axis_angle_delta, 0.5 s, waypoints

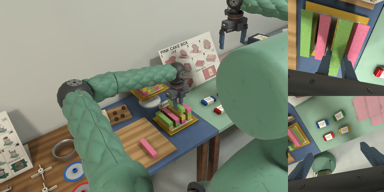R 790 -463 1143, 1 0 -100, 0 -100 0, 110. L 776 -147 886, 0 0 -100, 20 -98 0, 23. Camera -81 269 1642, 79 -22 -58, -35 -93 -12

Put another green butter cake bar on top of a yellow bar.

right position: 0.0 0.0 0.0; rotation: -0.63 0.78 0.00 0.6
left position: 0.1 0.1 -2.3; rotation: 0.80 0.56 0.20 0.1; gripper: 3.0
